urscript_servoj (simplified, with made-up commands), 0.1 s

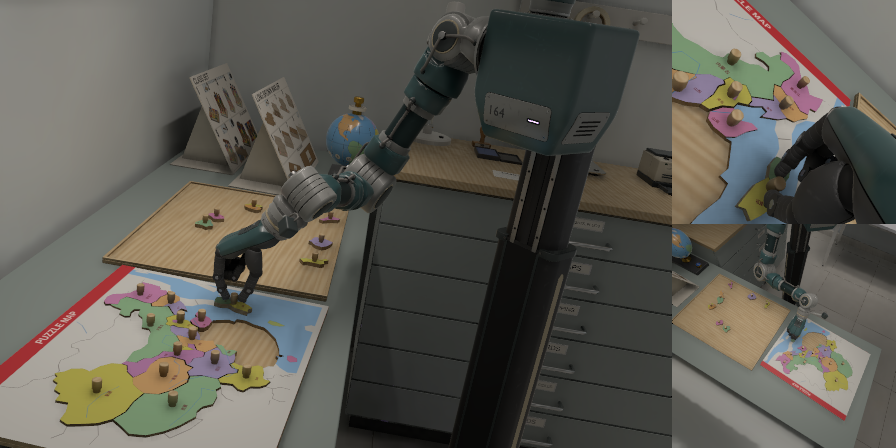R joints 10 22 -26 104 -11 -90 69, 499 -193 42, 0 0 -100, 73 -68 0, 5, tips 15 32 124, 15 61 126, 7 43 74, -10 40 66, -21 40 59. Torso joints 777. Base. Camera 1080 677 564, -63 -70 -33, -76 63 14
servoj([0.1747, 0.3798, -0.4615, 1.8174, -0.1894, -1.5749, 1.2053])
rq_move(243)
set_thumb([0.015, 0.032, 0.124])
set_index([0.015, 0.061, 0.126])
set_middle([0.007, 0.043, 0.074])
set_ring([-0.010, 0.040, 0.066])
set_little([-0.021, 0.040, 0.059])
set_torso([0.777])
set_base([0.000, 0.000, 0.0000])

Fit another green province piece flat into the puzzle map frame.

servoj([0.1737, 0.3797, -0.4613, 1.8178, -0.1897, -1.5736, 1.2060])
rq_move(255)
set_thumb([0.015, 0.036, 0.124])
set_index([0.016, 0.056, 0.126])
set_ring([-0.010, 0.041, 0.065])
set_little([-0.022, 0.040, 0.058])
set_base([0.000, 0.000, 0.0004])
